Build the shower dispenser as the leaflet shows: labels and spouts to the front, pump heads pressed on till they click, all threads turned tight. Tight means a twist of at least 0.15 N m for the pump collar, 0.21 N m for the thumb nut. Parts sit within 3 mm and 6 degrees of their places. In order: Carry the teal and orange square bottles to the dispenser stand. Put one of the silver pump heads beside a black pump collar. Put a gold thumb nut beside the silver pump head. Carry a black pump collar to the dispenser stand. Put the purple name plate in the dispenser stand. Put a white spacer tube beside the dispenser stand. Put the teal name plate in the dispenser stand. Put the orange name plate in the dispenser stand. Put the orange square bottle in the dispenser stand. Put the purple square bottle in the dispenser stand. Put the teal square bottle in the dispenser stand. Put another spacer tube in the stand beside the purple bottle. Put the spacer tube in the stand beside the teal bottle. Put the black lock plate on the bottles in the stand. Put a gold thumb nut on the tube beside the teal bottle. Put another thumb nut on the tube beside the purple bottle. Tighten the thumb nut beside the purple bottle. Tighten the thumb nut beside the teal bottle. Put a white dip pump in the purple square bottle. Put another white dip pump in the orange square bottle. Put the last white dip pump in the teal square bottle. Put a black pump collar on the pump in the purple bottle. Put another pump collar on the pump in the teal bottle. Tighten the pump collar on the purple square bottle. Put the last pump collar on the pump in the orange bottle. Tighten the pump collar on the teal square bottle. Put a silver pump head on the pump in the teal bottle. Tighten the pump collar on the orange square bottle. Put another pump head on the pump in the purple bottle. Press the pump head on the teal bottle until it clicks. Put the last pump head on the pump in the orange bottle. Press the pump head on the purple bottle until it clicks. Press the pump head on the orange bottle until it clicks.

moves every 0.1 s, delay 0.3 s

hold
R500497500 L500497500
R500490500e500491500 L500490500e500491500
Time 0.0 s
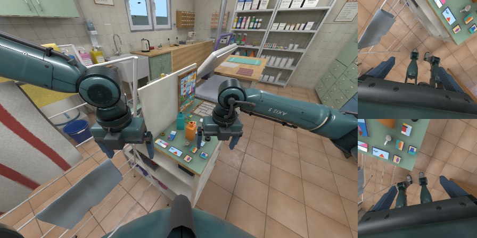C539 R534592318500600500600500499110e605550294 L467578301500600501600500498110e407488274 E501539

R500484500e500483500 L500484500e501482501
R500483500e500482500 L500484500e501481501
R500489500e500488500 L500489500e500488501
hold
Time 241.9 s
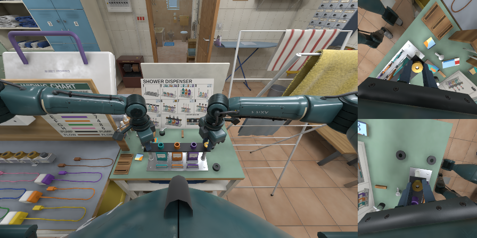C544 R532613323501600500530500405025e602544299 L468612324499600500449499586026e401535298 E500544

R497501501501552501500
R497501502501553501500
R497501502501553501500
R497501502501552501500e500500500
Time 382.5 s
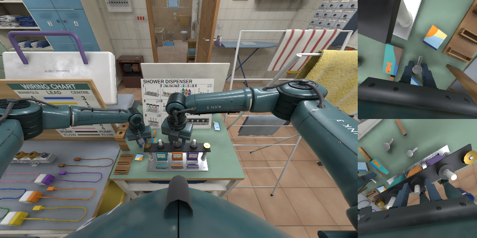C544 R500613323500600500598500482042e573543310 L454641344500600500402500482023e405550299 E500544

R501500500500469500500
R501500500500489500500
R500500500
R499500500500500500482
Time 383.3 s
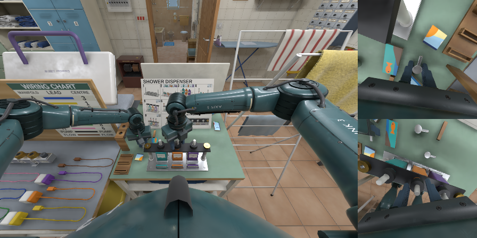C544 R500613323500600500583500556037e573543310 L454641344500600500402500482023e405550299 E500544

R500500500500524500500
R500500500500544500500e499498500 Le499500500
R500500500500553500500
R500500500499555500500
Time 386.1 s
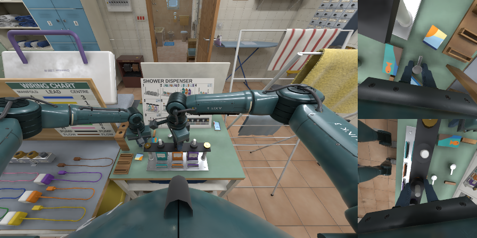C544 R500612323500600500465500594033e574546309 L454640344500600500402500482023e405549299 E500544

R501500500501500500510
hold
hold
hold
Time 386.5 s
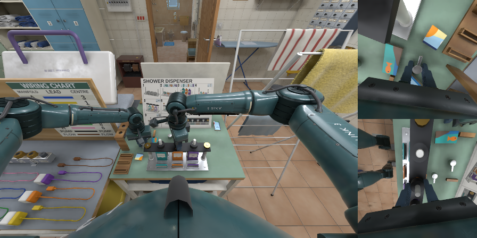C544 R500612323500600500469500595033e574546310 L454640344500600500402500482023e405549299 E500544

R500500500500496500500
R500500500500477500500
R500500500500457500500
R499500500500448500500
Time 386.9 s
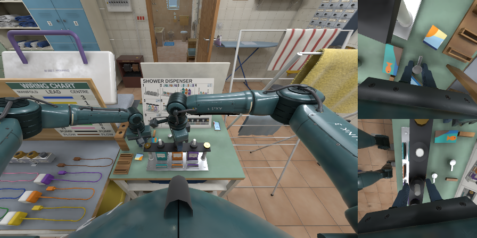C544 R500612323500600501469499595043e574546309 L454640344500600500402500482023e405549299 E500544

R499500500500446500500
R500500500500446500500
R500500500500450500500
R500500500501469500500
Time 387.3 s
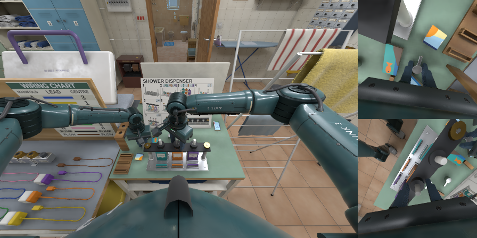C544 R500612323500600500419500558043e574546310 L454640344500600500402500482023e405549299 E500544

R500500500501489500500
R500500500500498500500
R500500500500500500481
hold
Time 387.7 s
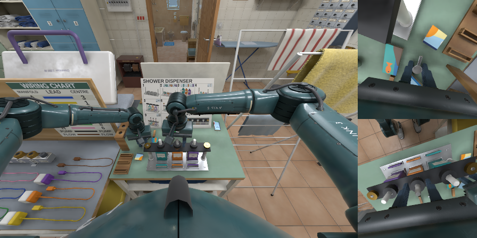C544 R500612323500600500400500504043e574545310 L454640344500600500402500482023e405549299 E500544

hold
hold
R500500500500503500500
R500500500500515500500
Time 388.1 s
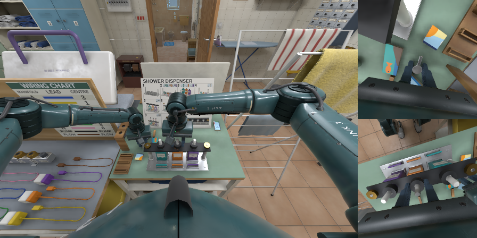C544 R500612323500600501400500503034e574545310 L454640344500600500402500482023e405549299 E500544

R500500500500527500500
R500500500500533500500e500500500
R500500500500532500500
R500500500500520500500
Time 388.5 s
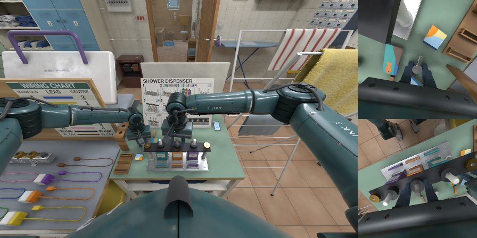C544 R500612323500600500402500518033e574545310 L454640344500600500402500482023e405549299 E500544

hold
R500500501500501500500
hold
R500500500500503500500
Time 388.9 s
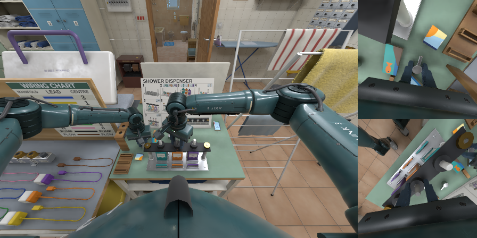C544 R500612323500600500415500553033e574546310 L454640344500600500402500482023e405549299 E500544

R500500500500515500500
R500500500500527500500
R500500500500533500500
R500500501500532500500
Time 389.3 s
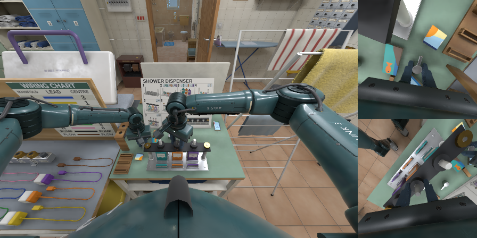C544 R500612323500600500418500557033e573546310 L454640344500600500402500482023e405549299 E500544

R500500501500520500500
hold
R500500500501501500500
hold
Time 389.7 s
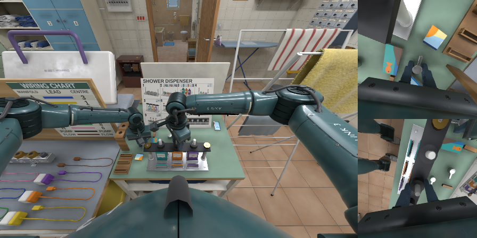C544 R500612323500600500451501587033e573547310 L454640344500600500402500482023e405549299 E500544

hold
R500500501500501500510
R500500501500501500509
hold
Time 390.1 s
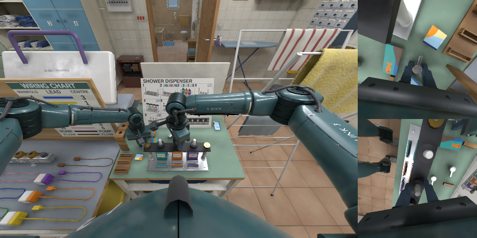C544 R500612323500600500453500588033e573547310 L454640344500600500402500482023e405549299 E500544

hold
R500500500500496500500
R500500500500480500500
R500500500500463500500e501496500
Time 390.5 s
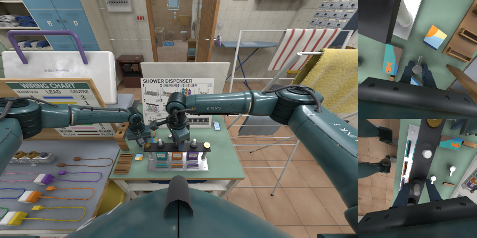C544 R500612323500600500454500589042e573547310 L454640344500600500402500482023e405549299 E500544

R500500500500456500500
R500500500500454500500
R500500500500453501500
R500500500500457501500
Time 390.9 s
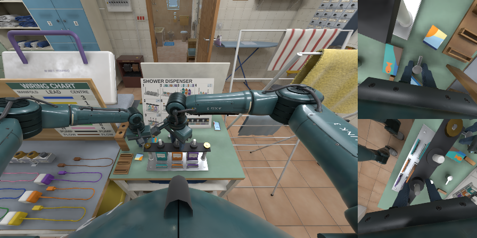C544 R500613323500600500424500565042e573546310 L454640344500600500402500482023e405549299 E500544

R500500500501474500500
R500500500501490500500
R500500500500498500500
R500500500500500500482
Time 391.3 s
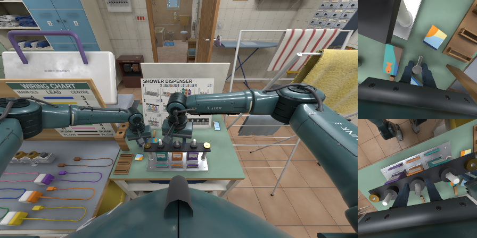C544 R500613323500600500400500507042e574546310 L454640344500600500402500482023e405549299 E500544

hold
hold
hold
R500500500500503500500
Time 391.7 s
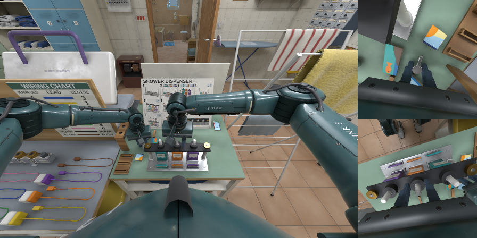C544 R500613323500600500400500503038e574546310 L454640344500600500402500482023e405549299 E500544

R500500500499515500500
R500500500499528500500
R500500500500534500500e501498500
R500500500500534500500
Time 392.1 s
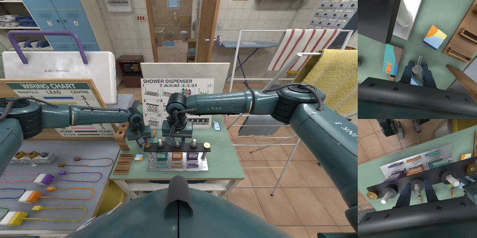C544 R500613323500600501400500507032e574546310 L454640344500600500402500482023e405549299 E500544

R500500500500523500500
hold
R500500500500504500500
hold
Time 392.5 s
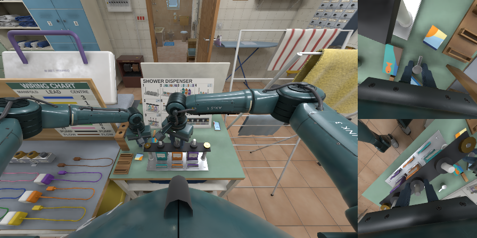C544 R500612323500600500413500549034e573545310 L454640344500600500402500482023e405549299 E500544

R500500500500503500510
R500500500500502500509
hold
hold
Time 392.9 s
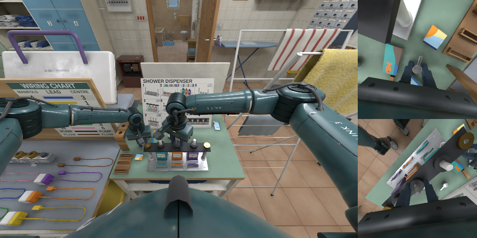C544 R500612323500600500414500551033e573545310 L454640344500600500402500482023e405549299 E500544

R500496500
R500477500 L500497500
R501459501500499501495 L500491500
R504468508498494504500 L501475499500502500500
R507490516497488507500 L503459498500503500500
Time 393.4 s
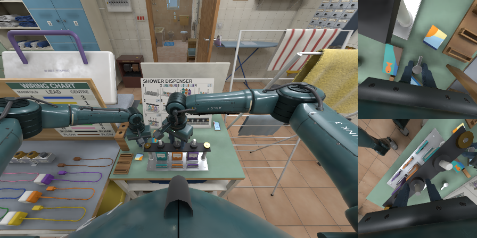C544 R500612323500600500415500553042e573545310 L454640344500600500402500482023e405549299 E500544

R508509520496484509500 L506451496500503500500
R508520521497484510500 L510451493499504500500
R507525520498484510500 L514453489499504500500
R508526519498484510500 L519456485499504500500e501476499
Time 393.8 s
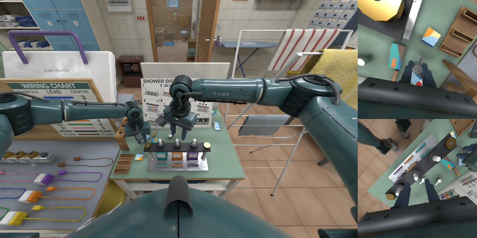C544 R501600327495600498411496545037e577541309 L454630344500600501401500484023e403544298 E500544

R507526517499485510500 L525461480500504500500
R506527516500485511500 L530466476500504500500
R506528516500485511500 L534473473499504500500
R506528515500485511500 L536480471499503500500
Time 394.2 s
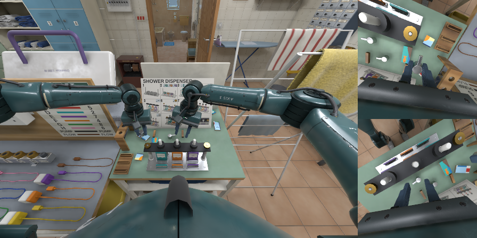C544 R504610335481598490404484522037e582549307 L460609339500600500400500490023e401534297 E500544

R504527511501486511500 L535486472500503500500
R502523507503485510500 L530490475500503499500e519491508
R501514504509474509500 L518495484
R500504502516461509500 L506499495
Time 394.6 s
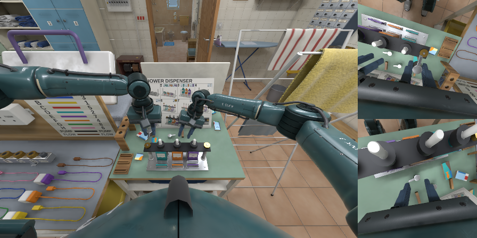C544 R507622342468593483405468501037e583559305 L474596327500600500400500496023e406527299 E500544

R499500501519455509500
R500500499519454510500
R501500499519454510500
R501500500520454510500
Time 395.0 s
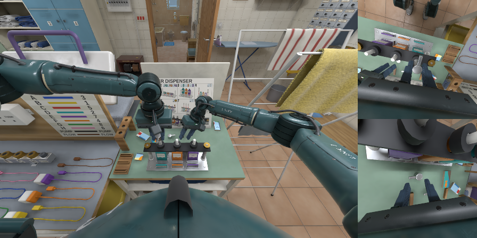C544 R507628344462591481418458461037e582564304 L483594320500600500400500499023e411525301 E500544

R499500500520454510500
R500500500519454510500
R500500500519455509500
R500500500518458509500
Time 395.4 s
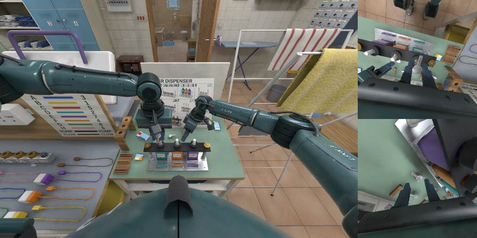C544 R507628344462591480472469409037e582565303 L483594320500600500400500499023e411525301 E500544

R500500500511473506500
R501500500504490502500
R500500500
hold
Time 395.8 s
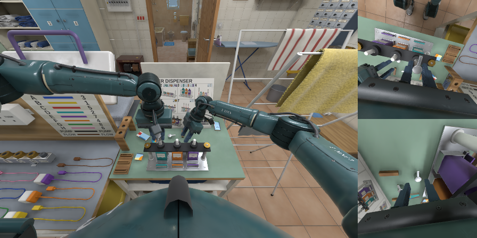C544 R507628344462591480538496408037e582566303 L483594320500600500400500499023e411525301 E500544

R499503500 L500501501
R493513497500501500500 L500506506
R487524494500502500500 L500512510
R486529494 L500512507500499500500
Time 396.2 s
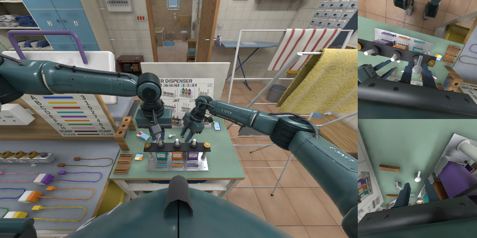C544 R507628344462591480546500411037e582566303 L483594320500600500400500499023e411525301 E500544

R489526495 L500509502
R494515497 L500508500
R498505499500500500477 L500509500
L500510500
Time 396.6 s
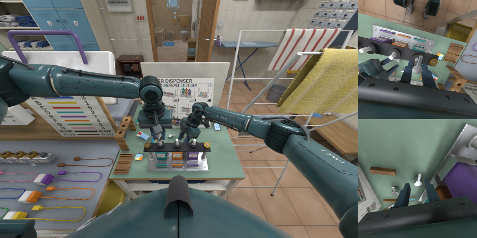C544 R504635342462590481545500411037e578571302 L483597323500600500400500498023e412527302 E500544

L500511500
hold
L500508500
hold
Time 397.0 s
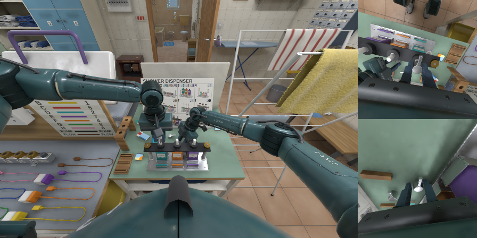C544 R502641341462591481545500411027e576573302 L483601323500600500400500498023e412529303 E500544

hold
L500503500
L500498500
L500497500
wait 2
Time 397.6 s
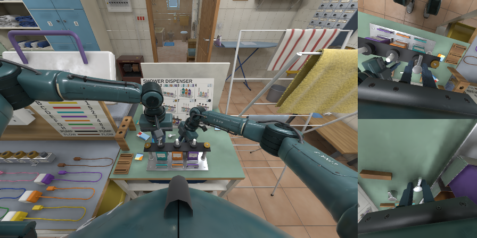C544 R502641342462591481545500411022e576573302 L483602323500600501400500498023e412529303 E500544

L500498500500500500510
hold
hold
hold
R500499500
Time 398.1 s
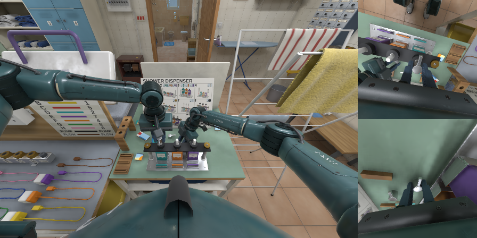C544 R502641341462591481545500411022e576573302 L483601323500600500400500498024e412529303 E500544

R500496500
R500486500501504498500 L500493500
R501474501502511496500 L500481501e501488498
R502466501504515494500 L500479500
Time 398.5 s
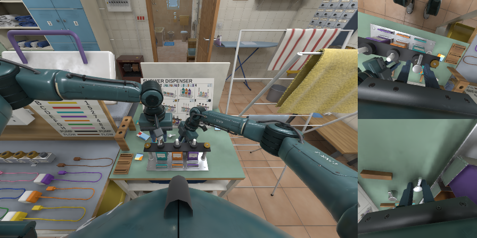C544 R502641341462591481545500411022e576573302 L483601323500600500400500498033e412529303 E500544

R502462500504516494500 L501489500
R502461499504517495500 L500498500500500500476
R503462498504518496500
R505463496504518496500e512475502
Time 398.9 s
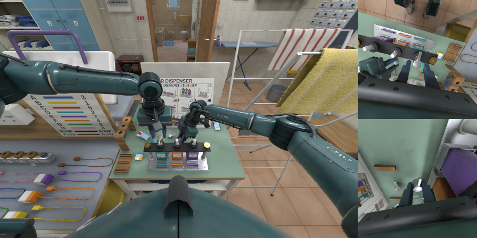C544 R502629342466593491530502404022e581567303 L483594323500600500400500498033e412526302 E500544

R506463494505517496500
R508464491505517497500
R510466487505518498500
R513471483506518499500
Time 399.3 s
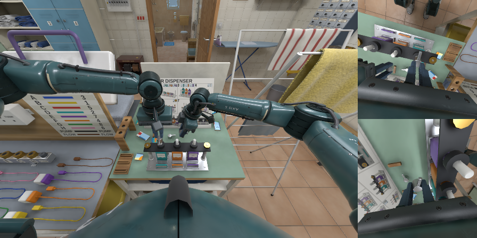C544 R504612340471596506504508400022e587557304 L483594323500600500400500498008e412525302 E500544

R516476479506517499500
R518483475506517500500 L500503500
R520490472506518501500 L500510500
R520497471506517501500 L500515500
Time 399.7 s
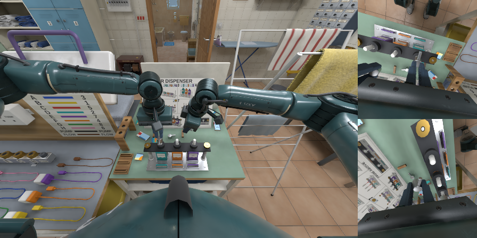C544 R509598334477595522478517404022e594548303 L483594323500600500400500498008e412525302 E500544

R518502473506515501500 L501516500
R513504481502520505500 L500517500
R506503493497531512500 L500514500
R501501500494539516500
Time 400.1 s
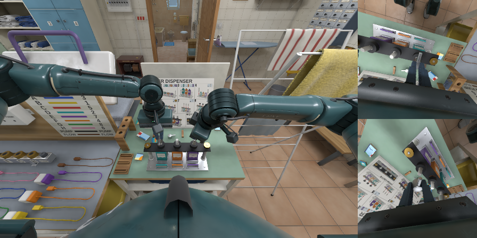C544 R517594322483592536454526415022e602546299 L483597324500600501400500498008e412527303 E500544

R500501502493541518500
R500501502495532514500e501509499
R500501502497516507500
R499500501499504502500
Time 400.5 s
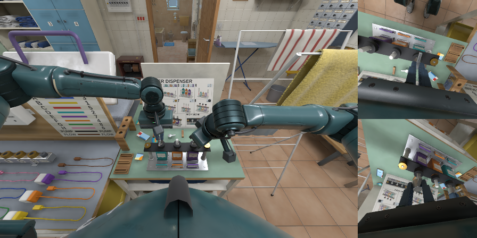C544 R520595319485590540417510446022e604551297 L483598324500600501400500498008e412528303 E500544

R500500501
hold
R498504507500499500500 L500509500
R492511516500498500500 L500502500
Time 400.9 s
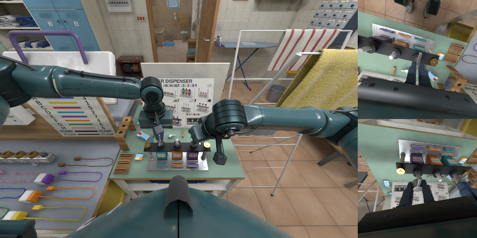C544 R520595319485590540406500465022e603553297 L483598324500600501400500497008e412528303 E500544

R491514516 L500498500499501500526
R495511508500499500500 L500497500
R499508501
R501508500
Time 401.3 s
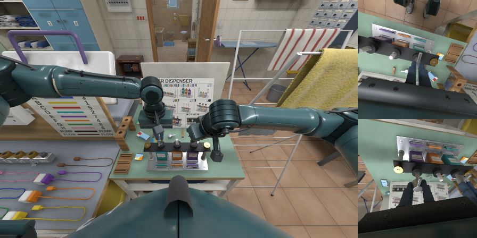C544 R518598322485591540407500463022e602554297 L483598323500600500400500498008e412527302 E500544

R500509501
R500511501
R500512501
hold
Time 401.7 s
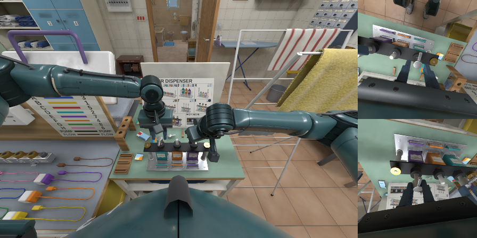C544 R517601323484590540407500463022e601556297 L483597323500600500400500498034e412527302 E500544

L500507501
L499517501e503505502
L499518501500500500480
hold
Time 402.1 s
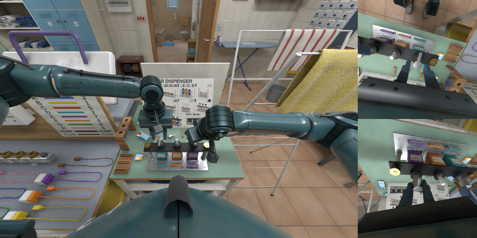C544 R517602324484590541407500463022e601557297 L483597323500600500400500498034e412527303 E500544

L500502501
hold
hold
hold
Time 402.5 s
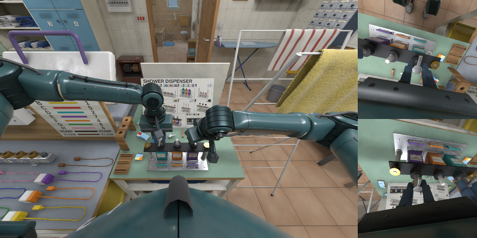C544 R517602324484590541407500463022e601557297 L483603323500600500400500498023e413529303 E500544

hold
L500499501
L500498501
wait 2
L500498502500500500510
hold
L500499501
hold
R501507501 L500495501
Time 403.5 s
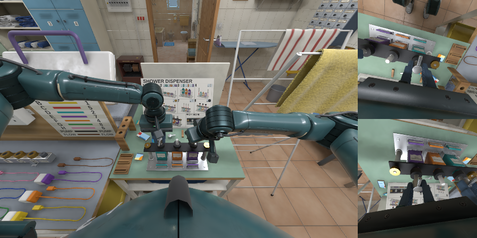C544 R517602324484590541407500463022e601557297 L483602323500600500400500498023e413529303 E500544

R501501500 L500485501
R501498499 L501481507500496500504
L504485518500489500500
R500498500 L507497528500484500500
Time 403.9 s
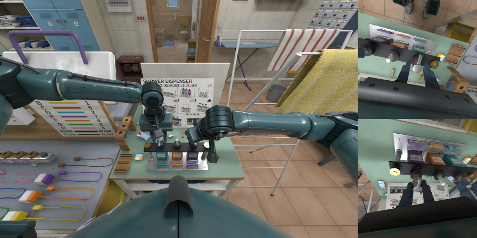C544 R517602324484590541407500463022e601557297 L483601323500600500400500498033e412529303 E500544

L508511532500482500500
L507522533500481500500e521512510
L507527532500481500500e521513509
L507529531501481500500
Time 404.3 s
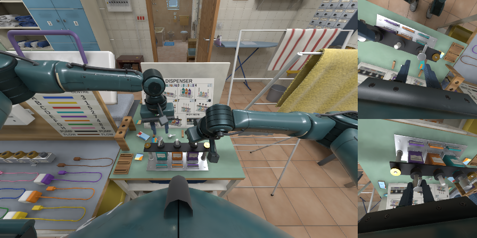C544 R517602323484591539407500463022e601557297 L484595330500600500401500484037e415527304 E500544

L507530529501481501500
L506532527501481500500
L505533525501482500500
L504534521501483500500
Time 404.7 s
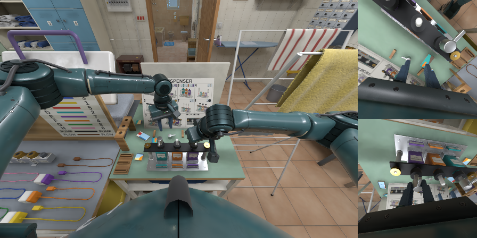C544 R517602323484591539407500463022e601557296 L488605344500600500410500457037e424533308 E500544

L504533515501484500500e519521502
L502525509501479500500e514512501
L501512504501469500500
L501502500500462500500
